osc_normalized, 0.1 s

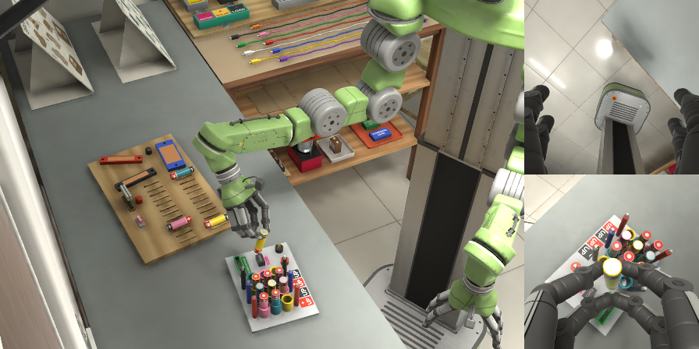R 557 -243 161, 7 58 -81, 97 14 18, 13, tips 19 -13 146, 18 16 146, -18 5 143, -18 -5 143. L 491 274 160, 0 0 -100, 31 -95 0, 126, tips 18 74 147, 18 -74 147, -18 -74 147, -18 74 147. Base. Camera 1392 463 1415, -55 -46 -70, -63 78 -1

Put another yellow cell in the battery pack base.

[-0.005, 0.055, -0.003, 0.049, 0.079, -0.019, 1.00, 0.000, 0.000, 0.000, 0.000, 0.000, 0.000, 0.000, 0.000, 0.000, 0.000, 0.000, 0.000, 0.002, 0.000, -0.001, 0.000, 0.000, 0.000, -1.00, 0.000, 0.000, 0.000, 0.000, 0.000, 0.000, 0.000, 0.000, 0.000, 0.000, 0.000, 0.000, 0.000, 0.000, 0.000]
